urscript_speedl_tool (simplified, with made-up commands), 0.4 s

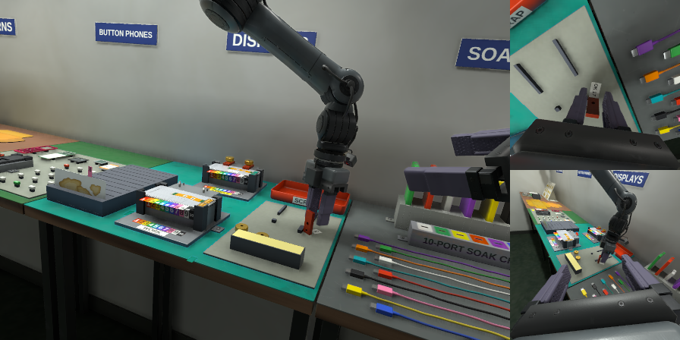R 241 66 391, -45 26 85, 76 -38 52, 94. L 172 273 687, -5 100 -2, 51 0 -86, 31. Base. Camera 316, 3 25 97, 99 -10 0

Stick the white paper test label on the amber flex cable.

right: speedl(in_tool([0.000, 0.000, 0.000, 0.00, 0.00, 0.00]), a=5)
right: rq_move(0)
left: speedl(in_tool([0.003, 0.000, 0.033, -0.01, 0.09, 0.00]), a=5)
left: rq_move(172)
set_base([0.000, 0.000, 0.000])
